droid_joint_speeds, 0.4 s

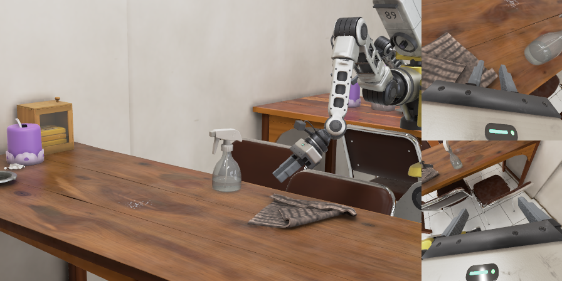R joints 77 42 -46 139 -97 70 23, 330 -7 283, 34 76 -55, 93 -34 10, 110. L joints 5 134 -102 114 -64 -41 26, 90 690 85, 46 61 -64, 80 -61 0, 34. Torso joints 304. Camera -1032 2164 583, 67 -71 -21, -73 -69 0

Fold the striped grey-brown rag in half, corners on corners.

[0.00, 0.00, 0.00, 0.00, 0.00, 0.00, 0.00, 0.00, -0.11, -0.05, 0.02, -0.07, 0.71, 0.20, -0.01, 0.69, 0.000]
